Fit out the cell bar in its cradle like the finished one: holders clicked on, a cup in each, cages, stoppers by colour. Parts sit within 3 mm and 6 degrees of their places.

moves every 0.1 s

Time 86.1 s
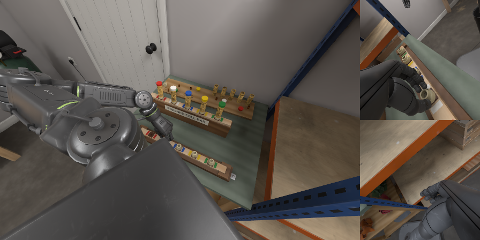C553 R594618195437548561574561528081t513490603i518589604m503590605r489590602l476588586e547566116 L485631324500600500416500555018t512477605i520448604m506445605r491464547l481465543e408552313 E553553

L500490500500498500500t500504500i500495501m500496500r500500501l500500501
L500478501500496500500i500494501m500496500r500503503l501502505
L500461505500490500500t501502500i500495501r500502505l500501504
L499448511500484500500r500501503l500501502e486494472
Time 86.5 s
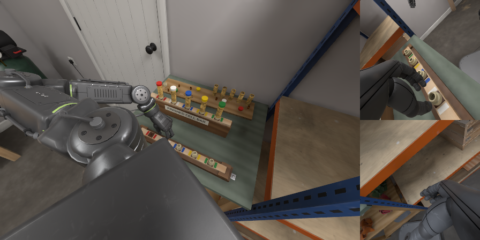C553 R594618195437548561574561528081t513490603i518589604m503590605r489590602l476588586e547566116 L485622325500600500413500549026t512481605i520442605m506441605r492466551l481467547e406551309 E553553

L498442521500479500500i500498500r500500502l501501502e488497473
L498441530500477500500r500500502l501501502e491498480
L497445540500477500500l501500503e497499492
L497450547500476500500r500500502l500500502
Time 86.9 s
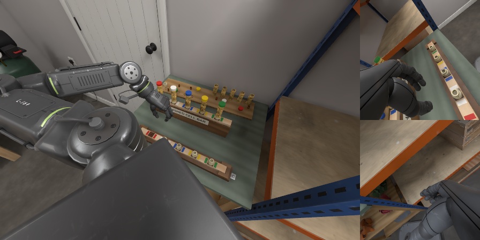C553 R594618195437548561574561528081t513490603i518589604m503590605r489590602l476588586e547566116 L484602336500600500403500524027t513481605i520441605m506441605r492466553l482467549e403550302 E553553

L497457554500476500500r500500502
L497462558500476500500
L497468561500476500500
L496472564501476500500r500500501
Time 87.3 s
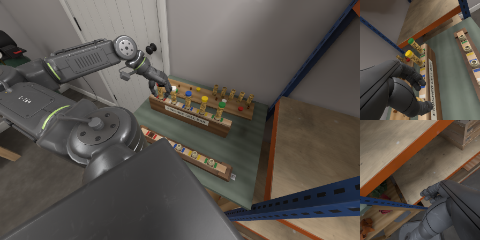C553 R594619195437548561574561528081t513490603i518589604m503590605r489590602l476588586e547566116 L482590355500600499400500497027t513481605i520440605m506441605r492466555l482468550e405548307 E553553

L496478566501476500500
L496483568501476500500e516498528
L496489569501476500500
L496495569501476500500
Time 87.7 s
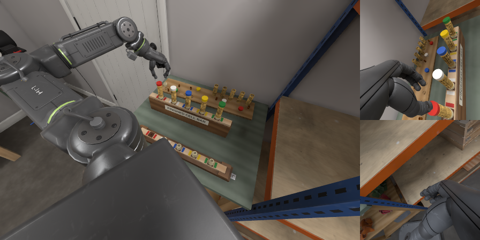C553 R594618195437548561574561528081t513490603i518589604m503590605r489590602l476588586e547566116 L481584378500600499405500469027t513481605i520440605m506441605r492466556l482468550e410546316 E553553

L496504569501476500500
L496515567501476500500
L497525564501476501500
L496533561501476501500
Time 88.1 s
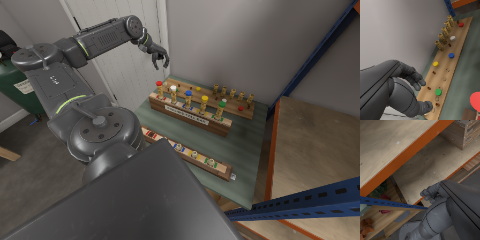C553 R594618195437548561574561528081t513490603i518589604m503590605r489590602l476588586e547566116 L479589401500600498417499444027t513481605i520440605m506441605r492466556l482468550e418545327 E553553

L497539557502476501500
L496543554502476500500
L497547550502476501500
L496550547501476501500
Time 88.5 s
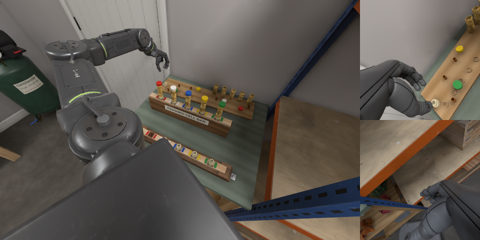C553 R594618195437548561574561528081t513490603i518589604m503590605r489590602l476588586e547566116 L478604419500600498435499424027t513481605i520440605m506441605r492466556l482468550e429547336 E553553

L497553541501477501500
L497553534502478501500
L498546523502482501500
L499536514502486501500
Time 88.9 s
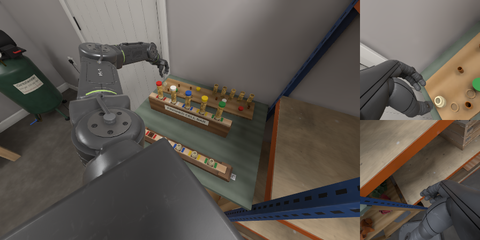C553 R594618195437548561574562528081t513490603i518589604m503590605r489590602l476588586e547566115 L477621430500600499456499410027t513481605i520440605m506441605r492466556l482468550e441552343 E553553

L499522506501491500500
hold
L499503500
hold
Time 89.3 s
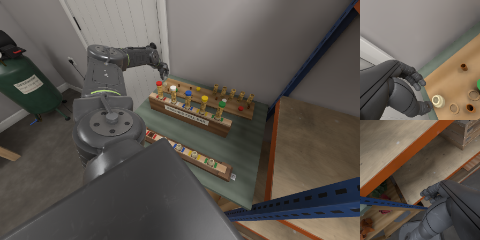C553 R594618195437548561574562528081t513490603i518589604m503590605r489590602l476588586e547566116 L477625431500600499461500408027t513481605i520440605m506441605r492466556l482468550e445554345 E553553

hold
L500510499
L500521499
L500527499
